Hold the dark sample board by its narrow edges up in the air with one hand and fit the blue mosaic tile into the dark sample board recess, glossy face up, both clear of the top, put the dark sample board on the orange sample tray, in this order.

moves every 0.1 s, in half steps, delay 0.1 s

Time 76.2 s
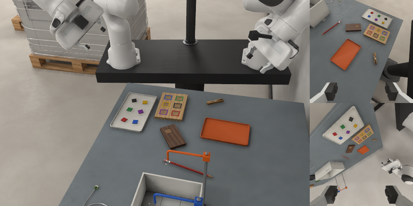C539 R441627506572565474562458566080e460554618 L580647485438577487475496597080e626553595

hold
R513510490487492508500 L495502497500502500500
R531526478465478521500 L486506490500508500500
R550540465448464531500 L478508485500512500500
R559550458439454541500 L473510483498514502500
R564554455438450547500 L471510482498516502500
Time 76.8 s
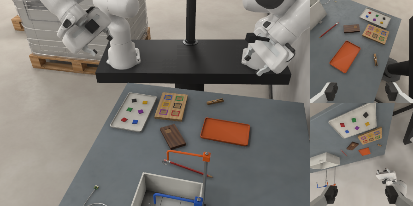C539 R451635499564569468546498589080e460554618 L576648482436577491483497598080e624553589

R566554452440450551492 L471512478498518500492
R566556452443448552500 L468512476498518502500
R566556452447444554500 L466512476498518502500
R568558454451442555500 L466512476500518502500
R566560454455440557500 L466512476498518502500
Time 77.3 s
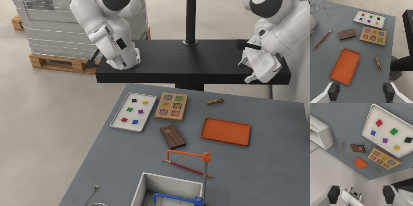C539 R468650486548577458482555582072e456554607 L567652476435576502501498600072e620555577

R566562452460440558500 L466514476498518502500
R568562452464438560500 L466514476498518502500
R566562454469438557500 L469512478498518502500
R563560457475442550500 L471510480500516502500
R559560460476444548500e511534416 L473508481500514502500
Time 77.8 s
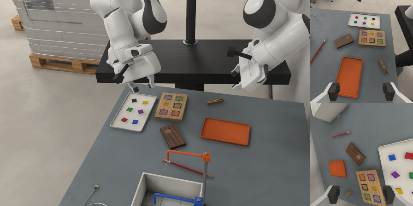C539 R486667474530585456418546533072e450559581 L558655470435575513518499598072e616559565

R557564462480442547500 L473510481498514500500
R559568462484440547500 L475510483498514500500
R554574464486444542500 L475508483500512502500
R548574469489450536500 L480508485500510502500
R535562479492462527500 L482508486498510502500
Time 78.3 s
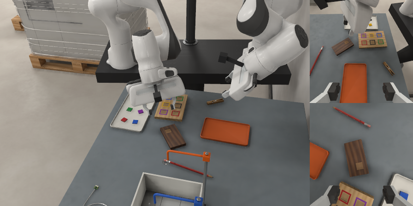C539 R500686464518589458403509478072e464571564 L552658465437575521530499595072e613564557

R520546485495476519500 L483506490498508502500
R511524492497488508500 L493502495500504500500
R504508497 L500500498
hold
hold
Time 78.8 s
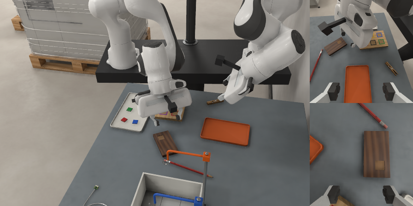C539 R503692462515589458406500467072e468575560 L550658464437574523534500594072e612566554

R490500487
R480500472
R470504460500502500500
R470512460
R478524471500502500500
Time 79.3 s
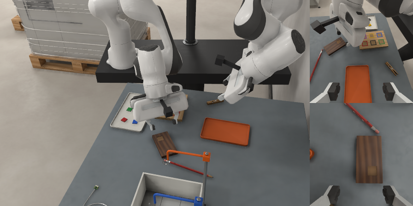C539 R498693456514589458405500468072e466577557 L550658464437574523534500594072e612566554

R488534486
R497532496
R500524498
R500516500
R502512502 L500500500
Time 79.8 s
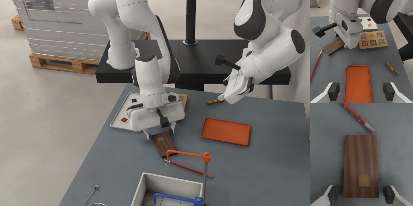C539 R496701453514589458405500468072e465583551 L550658464437574523534500594072e612566554

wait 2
R500500500
hold
R500500500500500500460
R500500500500500500460
R500500500500500500460
hold
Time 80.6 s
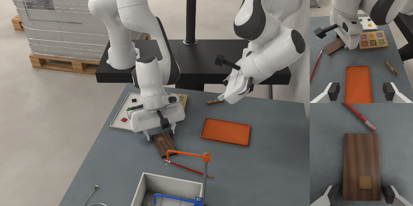C539 R496701453514589457405500468060e465583551 L550658464437574523534500594072e612566554

R500500500500500500460
R500500500500500500490
R500496500500500500490 L498500500
R501476504500496500490 L490504497
R499452508500488500500 L481508495
R500436514500474500500 L471512492
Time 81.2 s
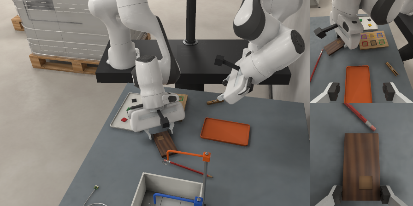C539 R496698453515589458406500466060e463580553 L548659463437574523534500594072e611566553

R501434522502460500500 L464514489
R500442528502452500500 L456520490
R500452530502448498500 L450522489
R500464530502446498500 L444526490
R498470531502448498500 L440528492
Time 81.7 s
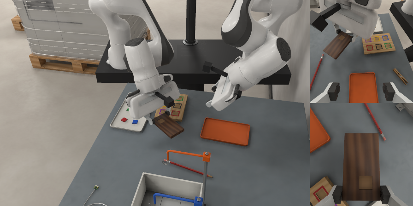C539 R497683460530590467428499431060e443572560 L537664460438575523534500594072e606572547

R500472530502450498500 L441528494
R502478528502452498500 L443530498
R501484522502462498500 L450528503
R500488514500474498500 L457526508
R499494508500486498500 L467522509
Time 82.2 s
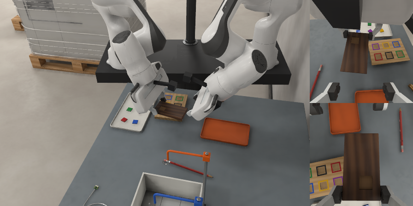C539 R497677468541590483462499407060e432570563 L521672460438574524535499594072e599579542

R500498502 L475518508
L479512507
L485510506
L492506503
hold
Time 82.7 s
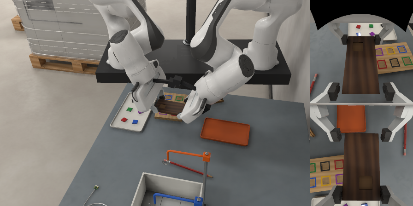C539 R496676468542589484466500406060e431571563 L515676461437574523534500594072e597581541

hold
hold
L500500500500500500460
L500500500500500500460
L500500500500500500460
hold
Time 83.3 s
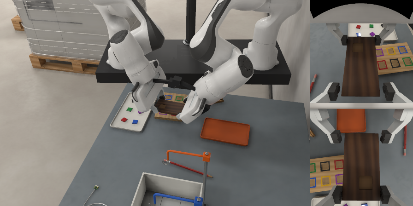C539 R497676468542589485466500406060e431571563 L515676461437574523534500594059e597581542

L500500502500500500490
L500500502500500500490
R498500500500502500514 L500500500500500500490
hold
hold
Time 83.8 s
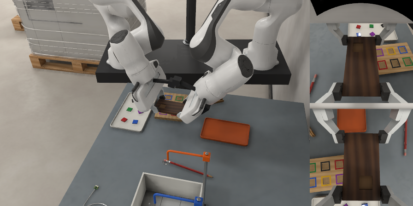C539 R497676469542589485466500406061e431571563 L515676461437574523534500594059e597581542

hold
R496498501
R473490510e497486521
R444486520500498500460
R423504525500492500460
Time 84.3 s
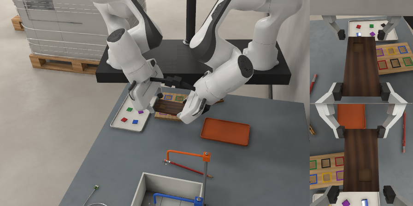C539 R490674471542589484466499406074e429568567 L515676462437574523534500594059e597581542

R416530522502486500460 L500500500
R427556514502482500500
R449570509502482500461
R470568504500488500500
R482550502500492500500 L500500500
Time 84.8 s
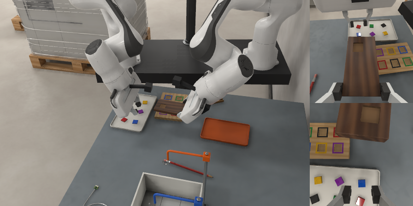C539 R474689474544589491480500402034e418574564 L515676462437575523534500594059e597581542

R494524503
R498506500
hold
hold
hold
R500500500
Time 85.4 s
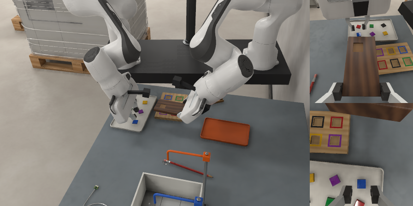C539 R473692474544589492482500402030e417576563 L515676462437574523534500594059e597581542

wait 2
R500512500
R500524500
R500532500
R500530500
R500524500
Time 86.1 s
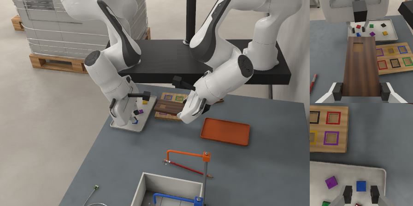C539 R473697474544589492482500402030e416579559 L515676462437574523534500594059e597580542

R500518500
R500510502
R500506500
R500504500
R500506500
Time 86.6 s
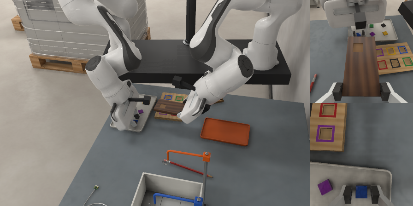C539 R473701474544589492482500402030e416581558 L515676462437574523534500594059e597580542

L500500500
hold
hold
R500500502
R500496502
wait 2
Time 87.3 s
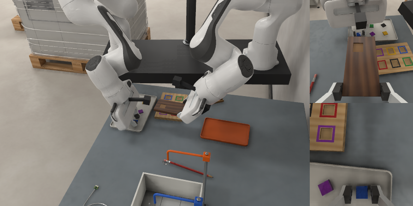C539 R473700474544589492482500402030e416581558 L515676461437574523534500594059e597581542

R500500498500500500470
hold
R500500500
hold
R500496500
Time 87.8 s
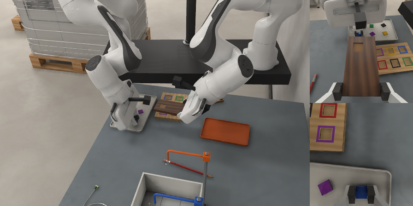C539 R473700474544589492482500402019e416581558 L515676462437574523534500594059e597581542

R502478500
R506456499
R510434497500502500500
R517420494500502500500
R531412490500504500500
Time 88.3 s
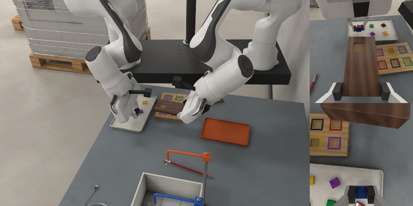C539 R475687474544589491480500402019e419573565 L515676461437574523534500594059e597581542

R548414483500508500500
R567430477500512500500
R581452473500514500500
R579474473500512500500
R565490477498510500500
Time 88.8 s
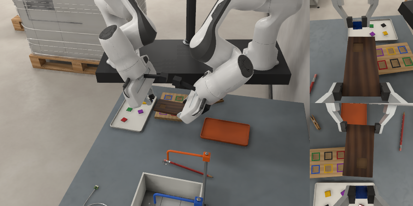C539 R493670468542590487470500405019e430568567 L515676462437574523534500594059e597581542

R544506484498508500500
R527516490
R512512496
hold
R500500500
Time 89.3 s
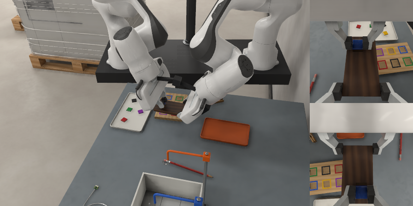C539 R500672465542590485466500406019e433570563 L515676462437574523534500594059e597581542

hold
hold
hold
R502504500500502500500
R502506500
R502506502
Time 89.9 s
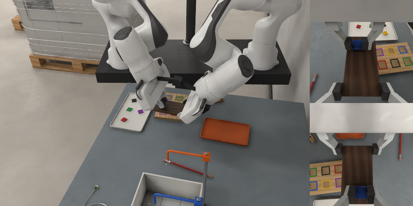C539 R500672465542590484466500406019e433570563 L515676461437574523534500594059e597581542

R502504502
hold
hold
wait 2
R500502500
hold
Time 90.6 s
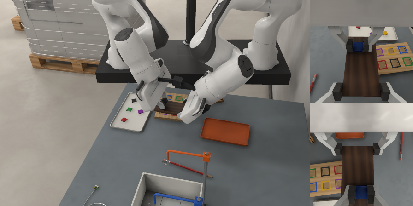C539 R501673465542590484465500406019e434571562 L515676462437574523534500594059e597581542

R500504500
hold
R500502500
hold
hold
R498502500500500500512
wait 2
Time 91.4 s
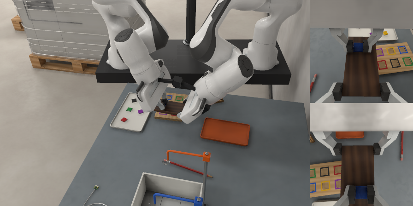C539 R501674465542590484465500406019e433571562 L515676462437575523534500594059e597581542

R500500500
hold
hold
R492490503500500498500
R479472507
R458454514497500492500 L512500498
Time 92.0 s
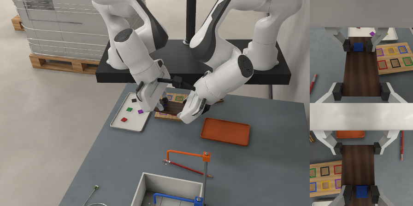C539 R499672466542589484465500406031e432569564 L515676461437575523534500594059e597581542

R439446525494500485500 L532504496
R427448526493500481540 L557506492
R437456523496500482540 L577510489500498500500
R458472514496500486540 L593514485500496500500
R481488507499500492540 L599516484
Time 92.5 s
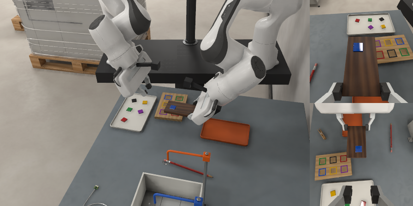C539 R484659471553582479465499406031e421564579 L529678459437575522533501594059e603577542

R496498501502500498540 L603520484502498500500
R500500500502498500539 L603526484502498500500
L595534485
R498500498500500500500 L585544488502498498500
L567548491
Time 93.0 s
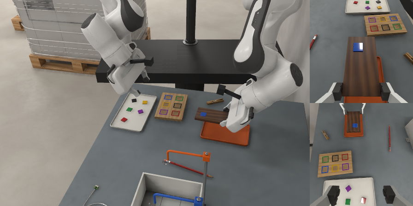C539 R482659472555581480465500406080e420564579 L556685455437574521531500595059e611578539

L543544492500498500500
L522534497
L510514499
hold
hold
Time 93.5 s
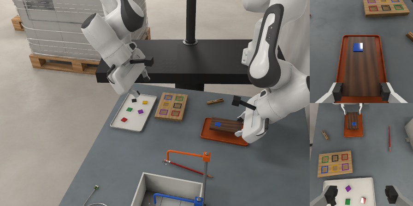C539 R482659472555581480465500406080e420564579 L565693454436574520530500595059e613581536

hold
L500510500
L500520500
L500524502
L502522500
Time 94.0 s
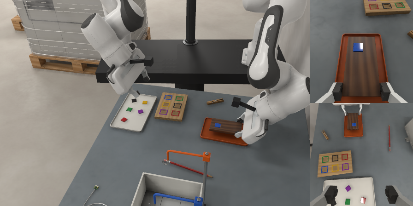C539 R482659472555581479465500406080e420564579 L565696454437575520530500595059e612582534

L500518500
L500512500
hold
hold
L500500500500500500510
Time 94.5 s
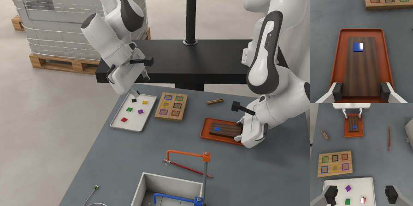C539 R482659472555581479465500406080e420564579 L565699454437575520530500595059e612584533

L500500500500500500506
hold
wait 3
L500498500
L500482500
L498462500
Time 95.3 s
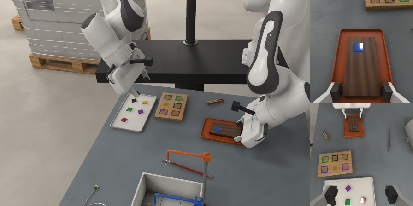C539 R482659472555581480465500406080e420564579 L565698454437575520530500595065e612583534

L494440501
L486428504500500500515
L481422507
L479424507
L481434507
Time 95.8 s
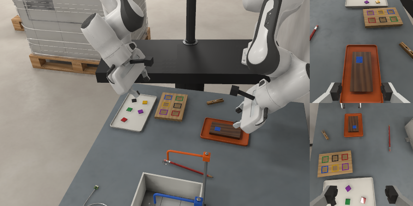C539 R482659472555581480465500406080e420564579 L561679455436575520530500595069e613574543

L484448504
L492472503
hold
L500502500
hold
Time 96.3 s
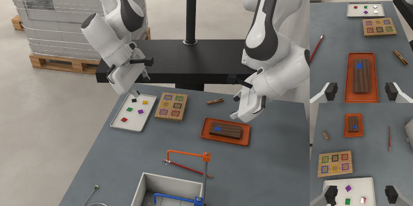C539 R482659472555581480465500406080e420564579 L559672456437575520530500595080e613571546

hold
hold
hold
hold
hold
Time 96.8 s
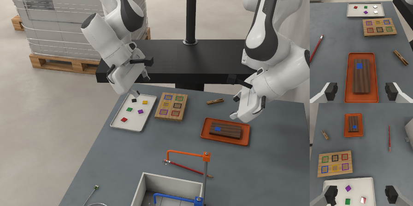C539 R482659472555581479465500406080e420564579 L559672456436575520530500595080e613571546

hold
hold
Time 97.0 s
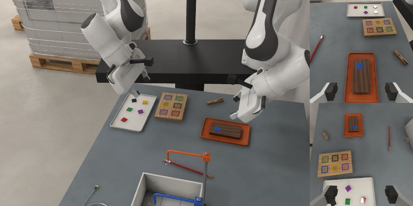C539 R482659472555581479465500406080e420564579 L559672456436575520530500595080e613571546

hold
hold
hold
hold
hold
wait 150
done
